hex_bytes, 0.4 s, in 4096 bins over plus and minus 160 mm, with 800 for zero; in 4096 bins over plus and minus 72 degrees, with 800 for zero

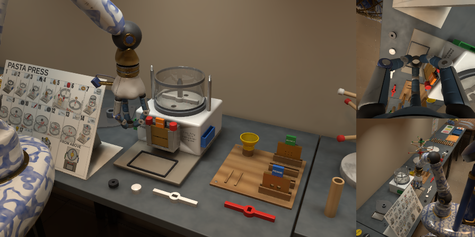R -146 490 872, -6 100 2, 60 2 80, 19, tips 0 -16 146, 15 9 145, -16 9 145. Base. Camera 654, -1 48 88, 100 2 0

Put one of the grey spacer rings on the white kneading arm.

7FCB3048C8017F57A0F94800800800800800800800800800800800800
